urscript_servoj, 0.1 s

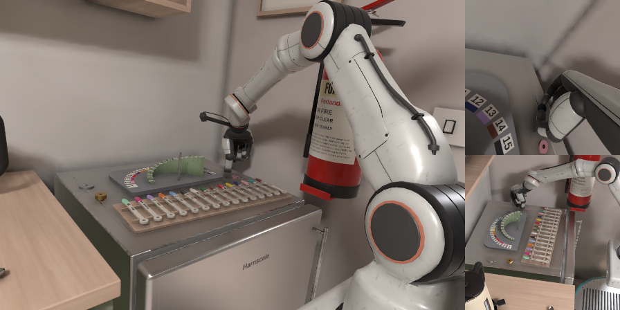R joints 17 38 81 -39 35 37, 775 -252 -3, -1 0 -100, 75 -66 -1, 6, tips 24 46 154, 26 84 156, 9 62 98, -14 57 88, -30 56 79. Torso joints 432. Base. Camera -49 430 321, 74 -63 -24, -62 -78 11
servoj([0.2915, 0.6668, 1.4120, -0.6747, 0.6087, 0.6508])
rq_move(243)
set_thumb([0.024, 0.046, 0.154])
set_index([0.026, 0.084, 0.156])
set_middle([0.009, 0.062, 0.098])
set_ring([-0.014, 0.057, 0.088])
set_little([-0.030, 0.056, 0.079])
set_torso([0.432])
set_base([0.000, 0.000, 0.0000])

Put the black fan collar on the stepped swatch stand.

rq_move(255)
set_thumb([0.025, 0.051, 0.152])
set_index([0.026, 0.079, 0.154])
set_middle([0.009, 0.062, 0.094])
set_ring([-0.014, 0.058, 0.084])
set_little([-0.029, 0.057, 0.076])
set_base([0.000, 0.000, -0.0001])
